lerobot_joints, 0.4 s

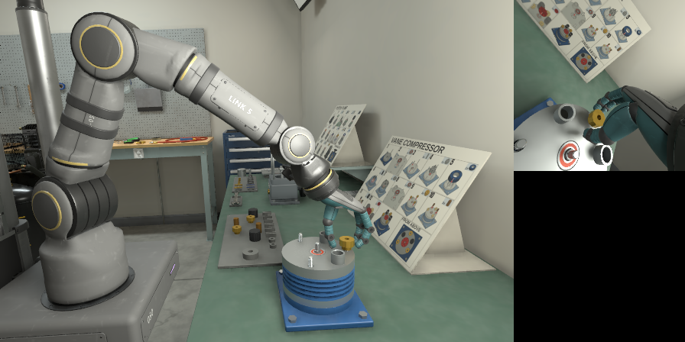R joints 24 18 27 111 -20 18 12, 534 23 116, -2 -1 -100, 100 7 -2, 34, tips 13 16 104, 20 63 105, 5 63 105. Torso joints 486. Base. Camera 360 -504 368, 2 98 -20, 100 -3 -4
{"j1.pos": 23.7, "j2.pos": 18.3, "j3.pos": 27.2, "j4.pos": 111.0, "j5.pos": -19.6, "j6.pos": 17.5, "j7.pos": 12.2, "grip.pos": 43, "thumb_x.pos": 12.6, "thumb_y.pos": 15.8, "thumb_z.pos": 104.1, "index_x.pos": 20.1, "index_y.pos": 62.8, "index_z.pos": 105.2, "middle_x.pos": 5.2, "middle_y.pos": 62.8, "middle_z.pos": 104.8, "t1.pos": 486.4, "forward.pos": 0.0, "left.pos": 0.0, "turn_left.pos": 0.0}

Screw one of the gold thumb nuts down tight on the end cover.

{"j1.pos": 56.1, "j2.pos": 46.6, "j3.pos": 65.4, "j4.pos": 94.4, "j5.pos": -14.7, "j6.pos": 41.8, "j7.pos": -52.0, "grip.pos": 43, "thumb_x.pos": 12.8, "thumb_y.pos": 15.4, "thumb_z.pos": 104.0, "index_x.pos": 20.1, "index_y.pos": 62.9, "index_z.pos": 105.2, "middle_x.pos": 5.2, "middle_y.pos": 62.9, "middle_z.pos": 104.7, "t1.pos": 485.8, "forward.pos": 0.1, "left.pos": -0.2, "turn_left.pos": 0.0}
